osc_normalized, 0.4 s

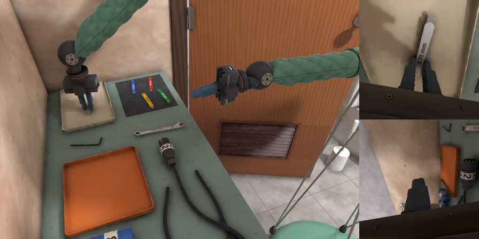R 382 426 171, 0 100 -7, 10 -7 -99, 0. L 657 742 22, 0 0 -100, -28 -96 0, 13. Camera -216 677 612, 73 -24 -64, -34 -94 -3

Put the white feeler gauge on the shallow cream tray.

[-0.002, -0.003, -0.004, 0.000, 0.000, 0.000, 1.00, -0.001, -0.004, -0.012, 0.000, 0.000, 0.000, 0.83]
